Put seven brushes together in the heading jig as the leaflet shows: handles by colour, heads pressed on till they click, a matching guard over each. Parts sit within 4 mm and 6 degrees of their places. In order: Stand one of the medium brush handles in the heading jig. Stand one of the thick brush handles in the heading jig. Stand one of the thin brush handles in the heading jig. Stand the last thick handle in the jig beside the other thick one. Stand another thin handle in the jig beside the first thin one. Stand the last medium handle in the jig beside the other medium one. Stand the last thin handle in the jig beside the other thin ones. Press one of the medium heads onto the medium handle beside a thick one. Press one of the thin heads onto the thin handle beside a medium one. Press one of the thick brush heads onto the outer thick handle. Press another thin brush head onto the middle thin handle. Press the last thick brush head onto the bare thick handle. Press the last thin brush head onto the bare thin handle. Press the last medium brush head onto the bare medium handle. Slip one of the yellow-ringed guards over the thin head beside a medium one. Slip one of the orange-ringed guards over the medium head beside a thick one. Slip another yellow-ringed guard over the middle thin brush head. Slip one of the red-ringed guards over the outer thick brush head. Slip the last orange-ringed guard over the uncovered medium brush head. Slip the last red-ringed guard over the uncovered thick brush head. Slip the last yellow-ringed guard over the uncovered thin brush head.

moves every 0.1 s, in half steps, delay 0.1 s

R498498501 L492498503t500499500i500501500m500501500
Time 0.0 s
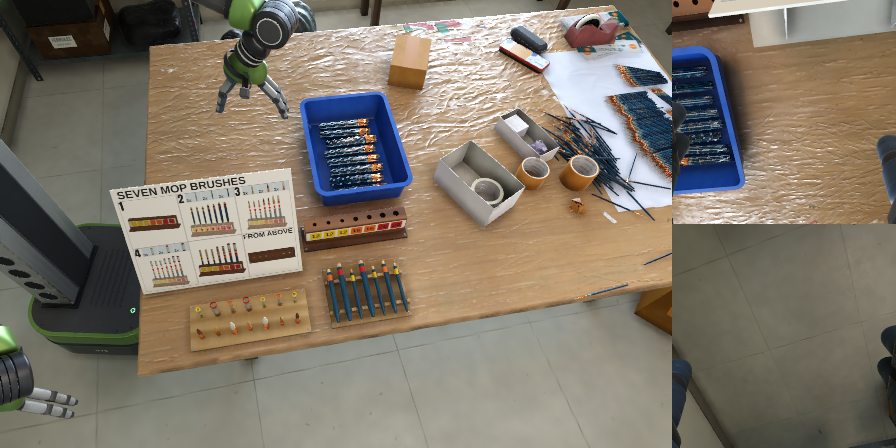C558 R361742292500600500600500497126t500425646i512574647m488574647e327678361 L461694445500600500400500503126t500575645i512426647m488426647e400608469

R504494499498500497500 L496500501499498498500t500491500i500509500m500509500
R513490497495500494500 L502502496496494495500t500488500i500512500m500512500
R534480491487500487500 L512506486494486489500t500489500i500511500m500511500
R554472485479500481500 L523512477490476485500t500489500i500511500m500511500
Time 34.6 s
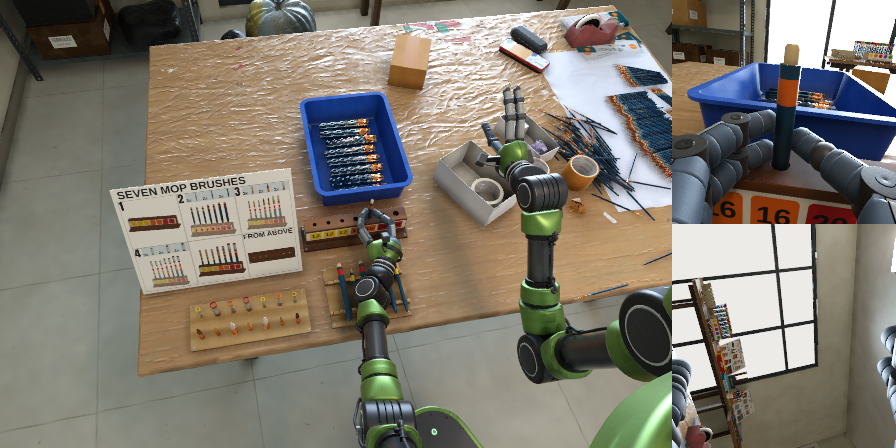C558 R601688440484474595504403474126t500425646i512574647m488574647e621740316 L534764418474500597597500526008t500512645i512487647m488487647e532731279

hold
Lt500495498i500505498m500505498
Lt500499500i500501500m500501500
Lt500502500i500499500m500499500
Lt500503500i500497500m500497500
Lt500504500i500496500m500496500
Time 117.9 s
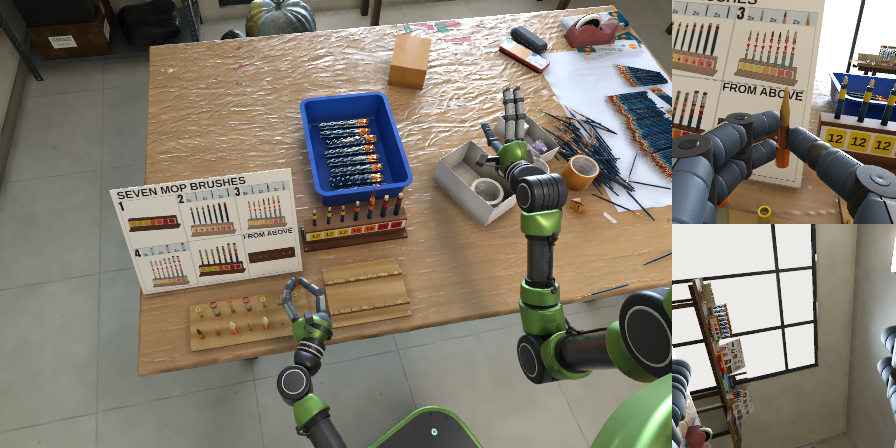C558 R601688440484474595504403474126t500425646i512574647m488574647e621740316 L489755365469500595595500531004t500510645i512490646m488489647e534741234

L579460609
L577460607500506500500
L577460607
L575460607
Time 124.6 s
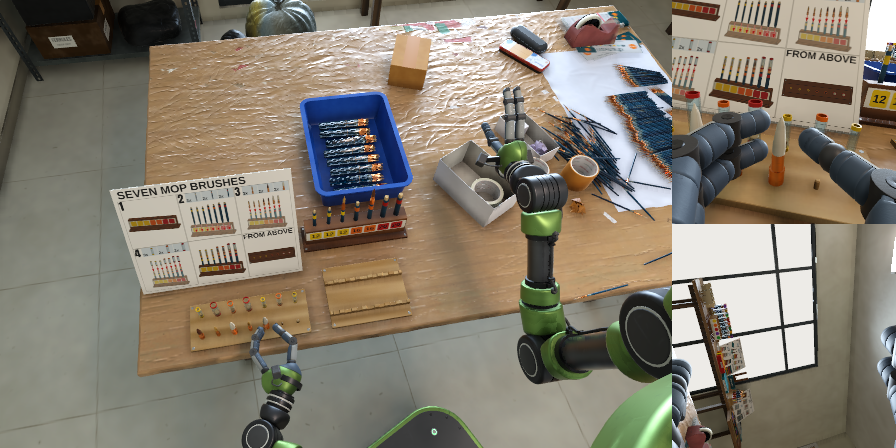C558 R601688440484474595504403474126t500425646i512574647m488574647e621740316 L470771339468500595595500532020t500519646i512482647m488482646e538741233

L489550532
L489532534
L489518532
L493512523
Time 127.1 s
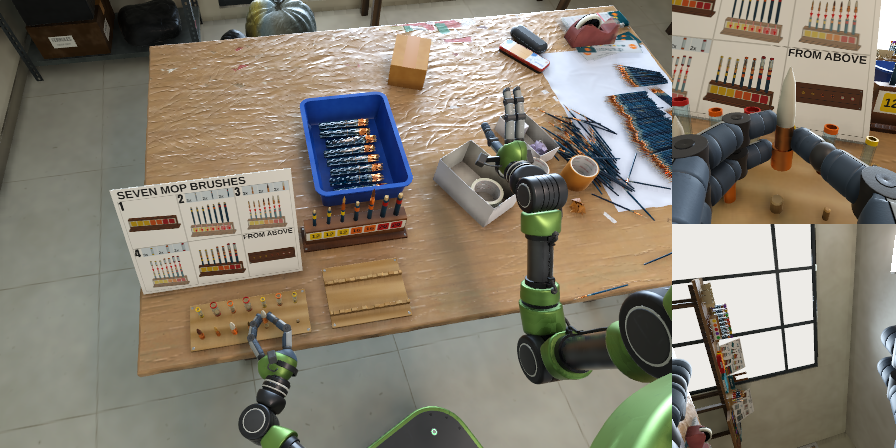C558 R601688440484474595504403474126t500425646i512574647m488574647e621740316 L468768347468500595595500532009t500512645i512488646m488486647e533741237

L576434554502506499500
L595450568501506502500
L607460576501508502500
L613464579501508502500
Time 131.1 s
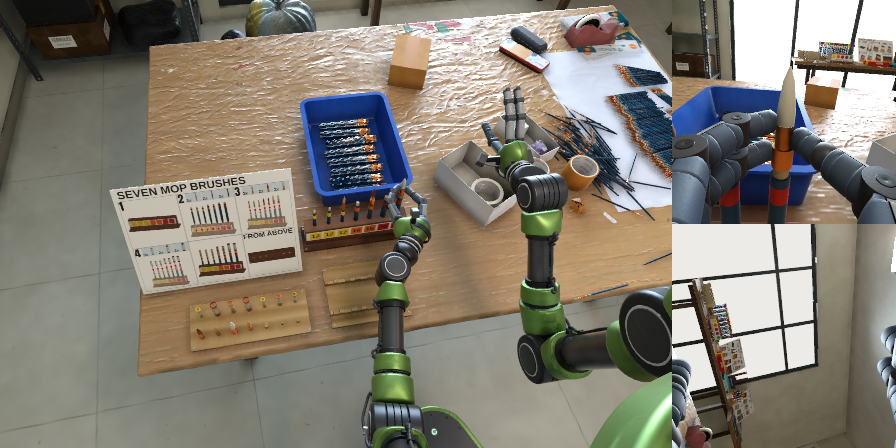C558 R601688440484474595504403474126t500425646i512574647m488574647e621740316 L553741422488502599599502512009t500513645i512488646m488487646e536732278

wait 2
L500502497t500488495i500511496m500512495
L500504497t500483492i500515494m500516493
L499508498
L499514498m500516493
L499518498
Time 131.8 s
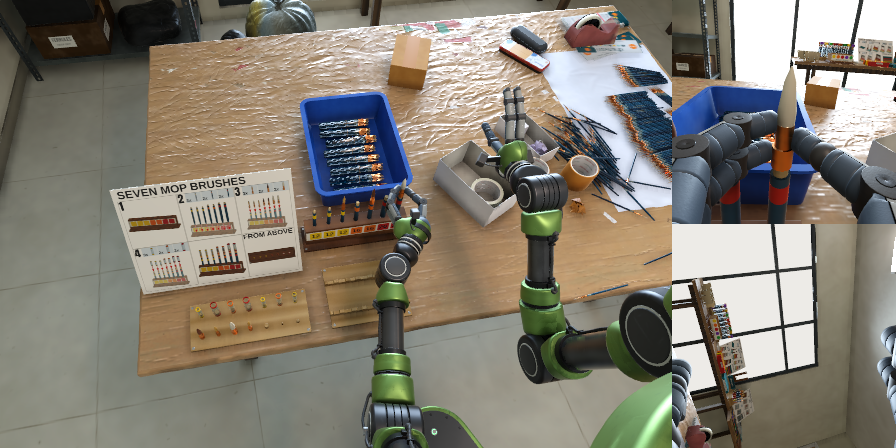C558 R601688440484474595504403474126t500425646i512574647m488574647e621740316 L553742422488501599599502512008t500512645i512489646m488487646e536732278

L500522497
L499522496499500498500
L499520496
hold
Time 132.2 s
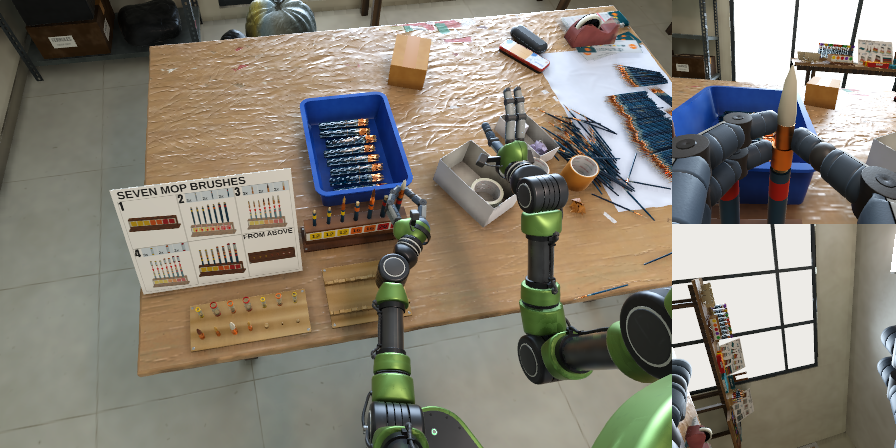C558 R601688440484474595504403474126t500425646i512574647m488574647e621740316 L553743422488501599599502512008t500512645i512489646m488487646e536731279

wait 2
Lt500487494i500511495m500513495
L499508496t500496499i500504499m500504499
L499504496t500501500i500499500m500499500
L499502496t500502500i500498500m500498500
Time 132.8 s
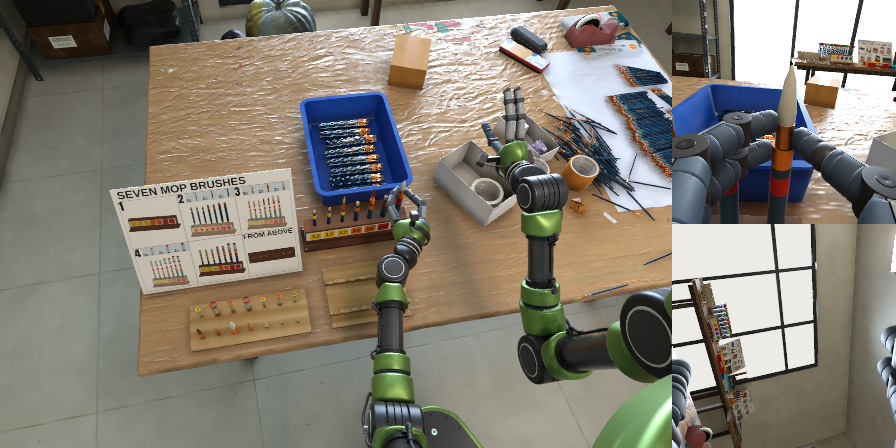C558 R601688440484474595504403474126t500425646i512574647m488574647e621740316 L553744422488501599599501512009t500513645i512488646m488486647e536731279

Lt500503500i500497500m500497500
Lt500503499i500497499m500497499
L500494490
L498494478i500497500m500498500
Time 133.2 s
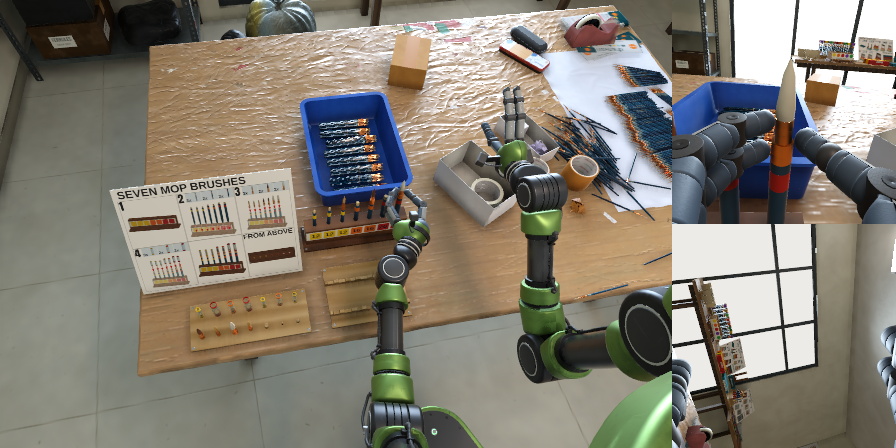C558 R601688440484474595504403474126t500425646i512574647m488574647e621740316 L553744422488502599599501512016t500517645i512485646m488483646e536732278

L490496462t500501500m500500501
L479500445t500501501
L457502430500498500500t500501501
L436506416500496500500
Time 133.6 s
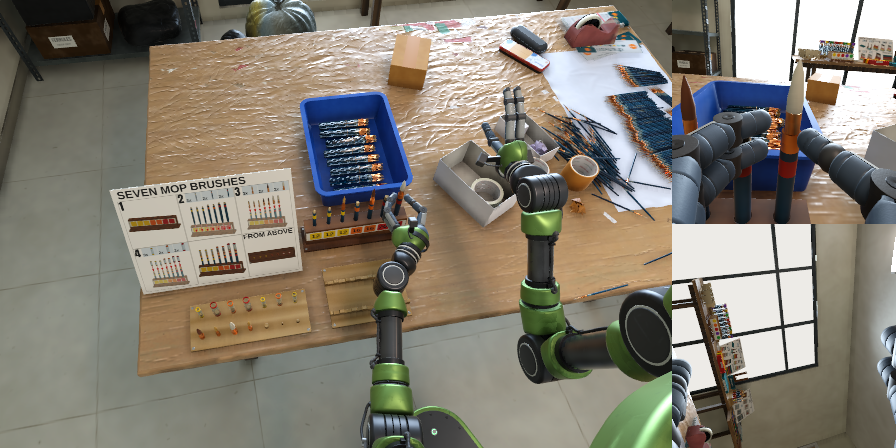C558 R601688440484474595504403474126t500425646i512574647m488574647e621740316 L551744416488502599599501512019t500518645i512483646m488482647e535734274

L415512409502494499500
L401514405503492500500
L394518405503492500500m500499500
L391518405503492500500
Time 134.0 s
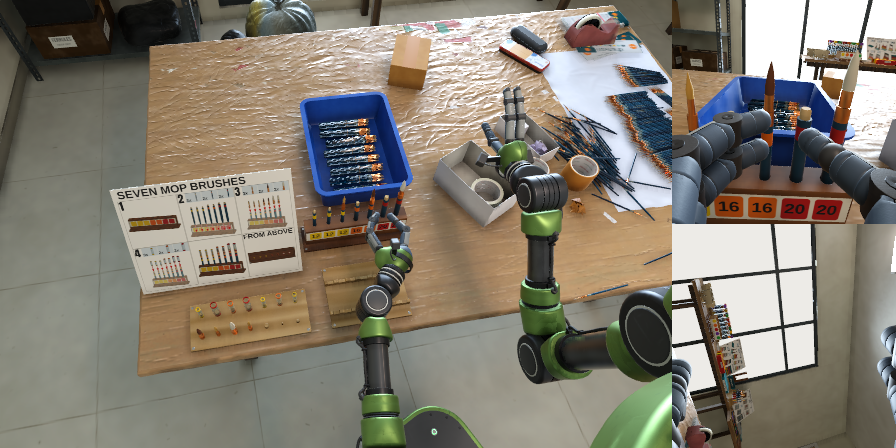C558 R601688440484474595504403474126t500425646i512574647m488574647e621740316 L538746402485502599599501515019t500519646i512482646m488482647e532738260

L390518406502492499500
L390518406502492499500
L390520406502492499500
L391520405501492502500
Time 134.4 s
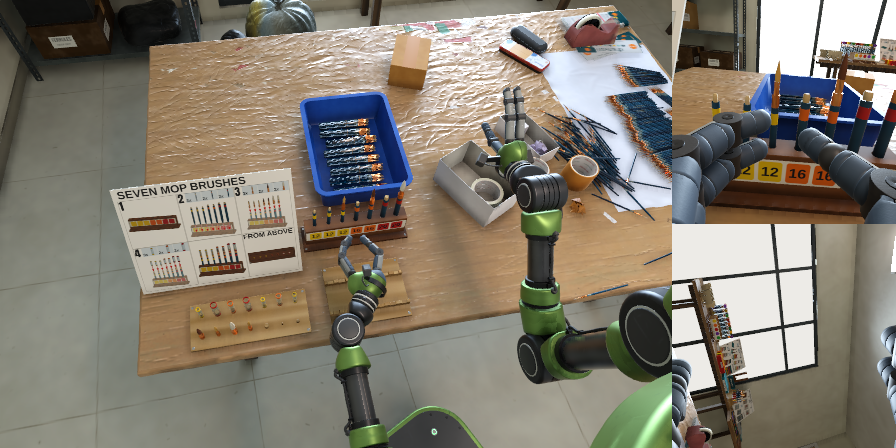C558 R601688440484474595504403474126t500425646i512574647m488574647e621740316 L520749387481501598598500519020t500519646i512482646m488482647e531741246

L391520405501492502500
L391518405501492502500
L390520406502492499500
L390518406502492499500
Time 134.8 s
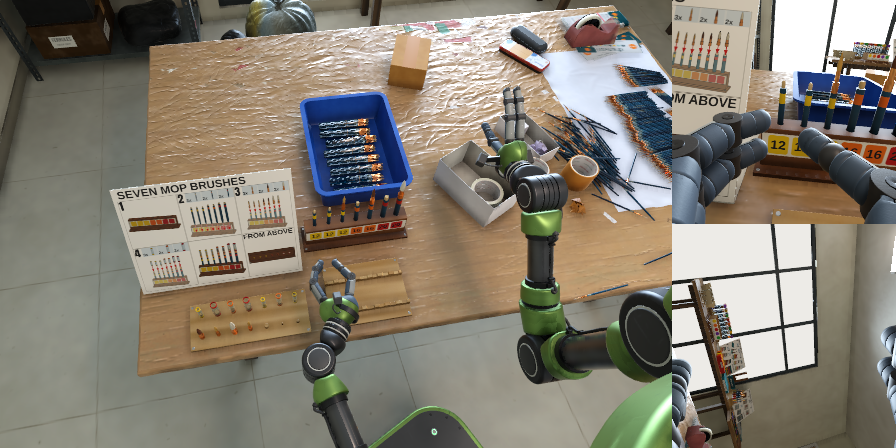C558 R601688440484474595504403474126t500425646i512574647m488574647e621740316 L503753372478501597597501522020t500519646i512482646m488482647e533741236

L390520406502492499500
L390520406502490499500
L391522405500490500500
L390520406500490500500
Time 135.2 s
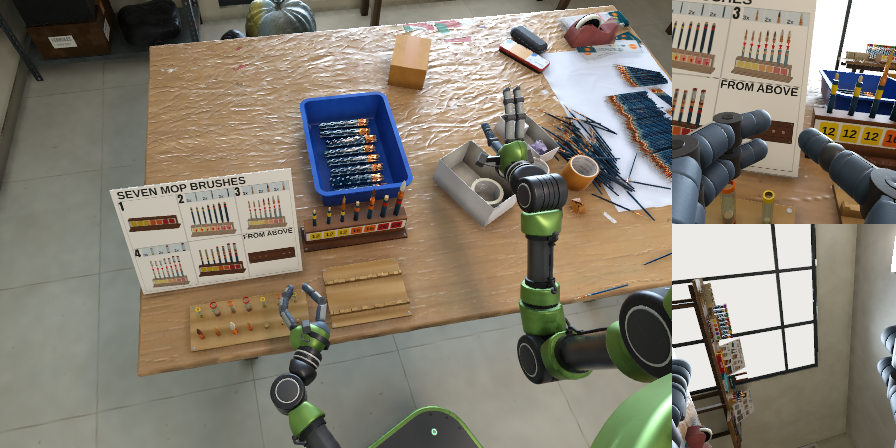C558 R601688440484474595504403474126t500425646i512574647m488574647e621740316 L486756357474501597597500526020t500519646i512482646m488482647e536741232

L391520408501492502500
L394524411501492502500
L406538424
L424552440500494500500
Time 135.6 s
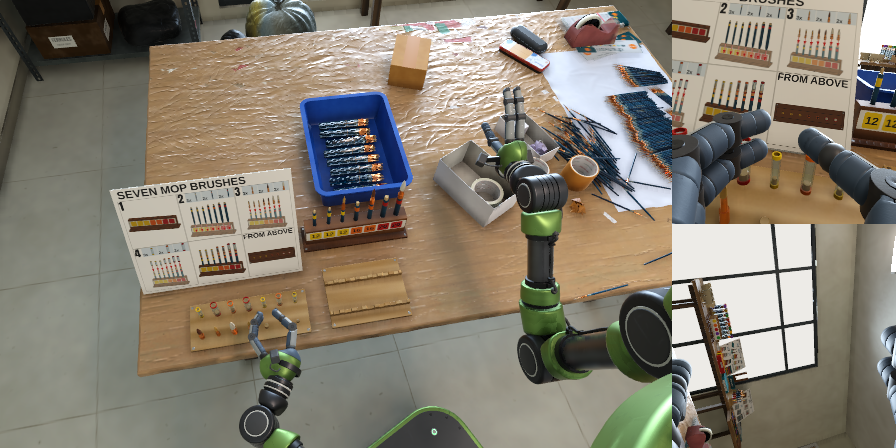C558 R601688440484474595504403474126t500425646i512574647m488574647e621740316 L469759342470500595595500530020t500519646i512482646m488482647e537741234

L450574466
L470588488
L483586508
L487572523
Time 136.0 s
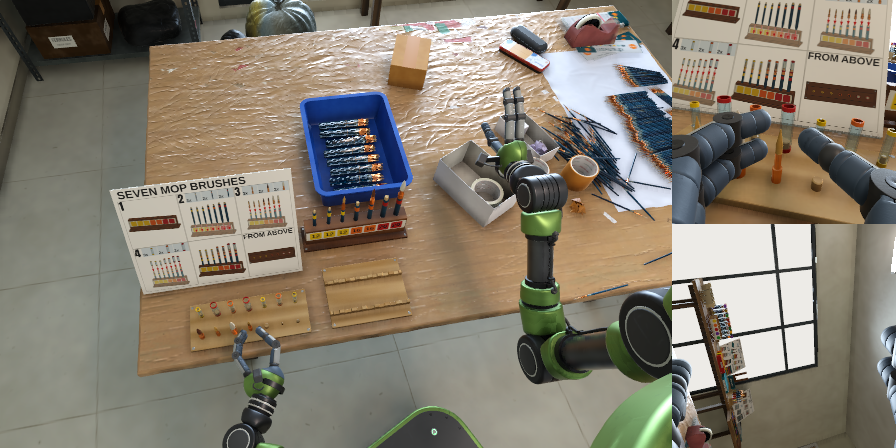C558 R601688440484474595504403474126t500425646i512574647m488574647e621740316 L460771337468500595595500532020t500519646i512482646m488482647e532741237

L489552532
L489534537
L489520532
L491510525
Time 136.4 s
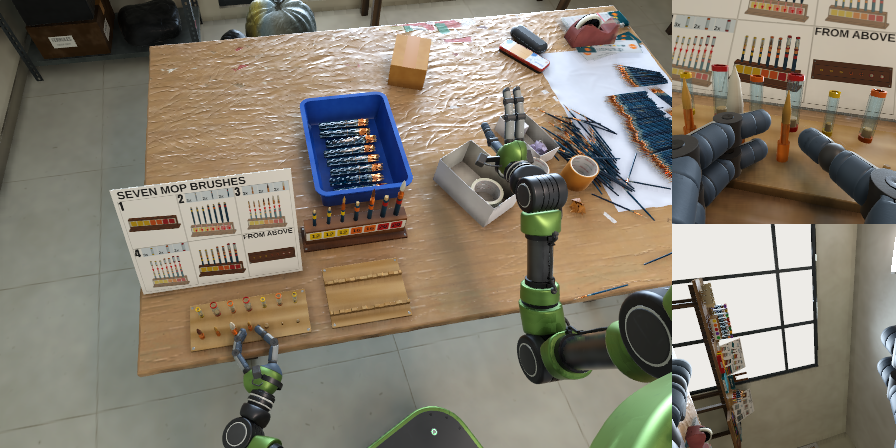C558 R601688440484474595504403474126t500425646i512574647m488574647e621740316 L458780342468500595595500532020t500519646i512482646m488482647e525741242

L497506512
hold
hold
hold
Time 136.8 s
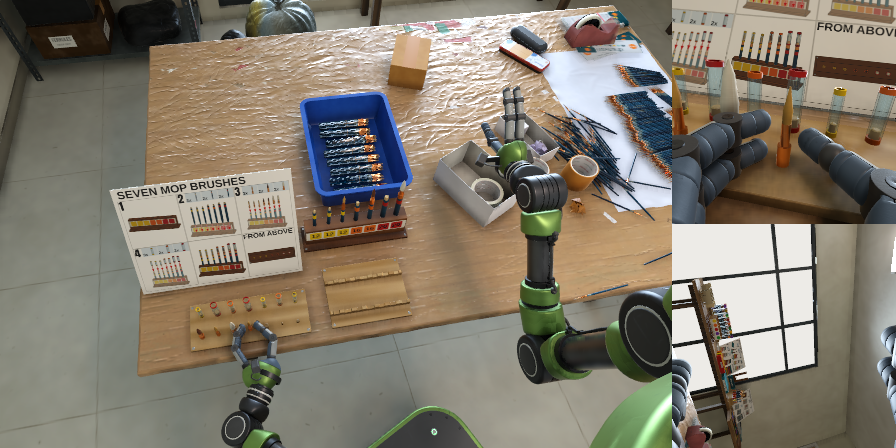C558 R601688440484474595504403474126t500425646i512574647m488574647e621740316 L457781344468500595595500532020t500519646i512482646m488482647e522740244

Lt500495500i500504500m500505500
Lm500506500
Lt500495500i500504500m500506500
Lt500495500i500505500m500506499
Lt500495500m500506499
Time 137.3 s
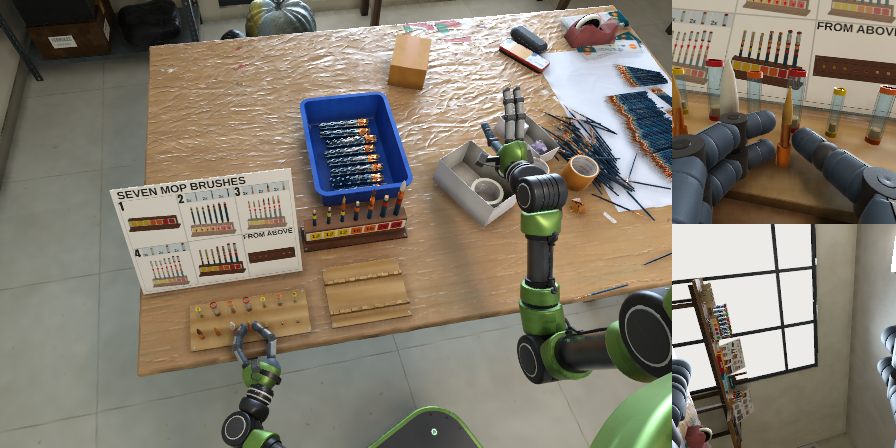C558 R601688440484474595504403474126t500425646i512574647m488574647e621740316 L457781344468500595595500532010t500514646i512486646m488487647e523740244

Lt500495500i500505500m500506500
Lt500500499i500505500m500501500
Lt500498499i500501500m500502499
Lt500494498i500502499m500505498
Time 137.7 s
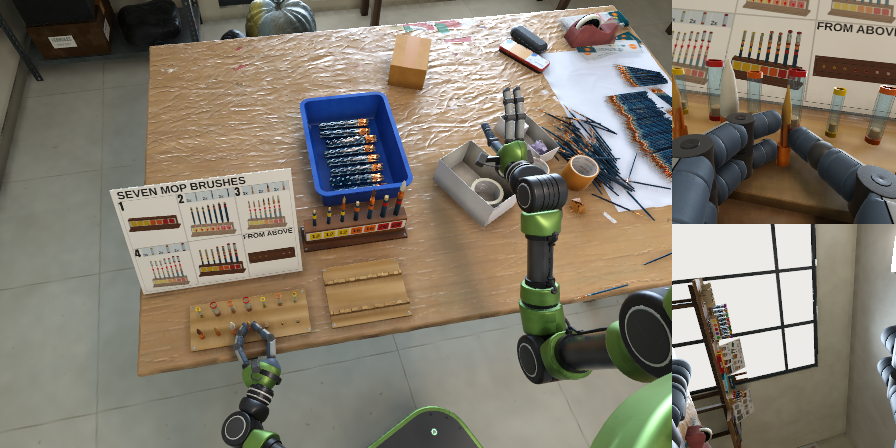C558 R601688440484474595504403474126t500425646i512574647m488574647e621740316 L457781344468500595595500532006t500512646i512490647m488489648e523740244

L500498500t500490497i500503498m500507497
Lt500491497
L500492500t500493497i500504498
L502484499i500505498
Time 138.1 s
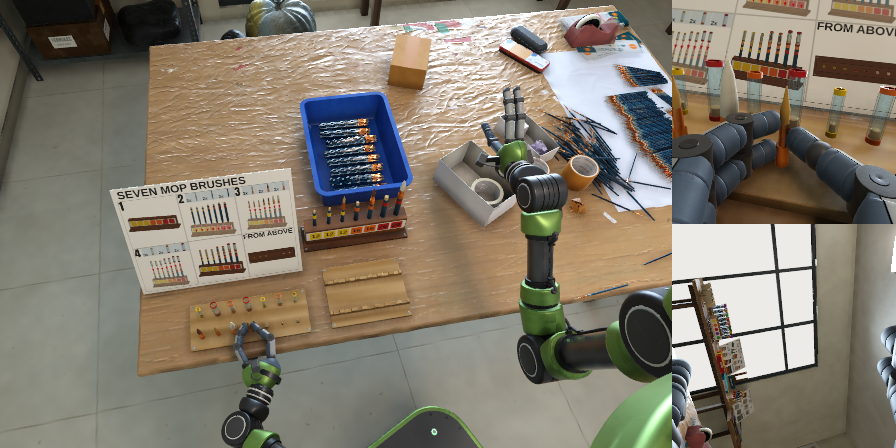C558 R601688440484474595504403474126t500425646i512574647m488574647e621740316 L457781344468500595595500532004t500510646i512490647m488489647e522740244

L502462499
L502442499
L504418502
L509404508
